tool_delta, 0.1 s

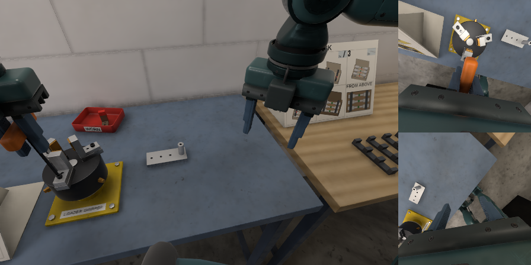R 127 230 260, 1 100 1, 87 0 -49, 70. L -278 229 226, 1 100 0, 96 -1 29, 18. Base. Head -10 41. Camera 456, 0 66 75, 100 0 0

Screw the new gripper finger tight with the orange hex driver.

R500500500500500500500 L500502499500500439483 B500500500 E501500
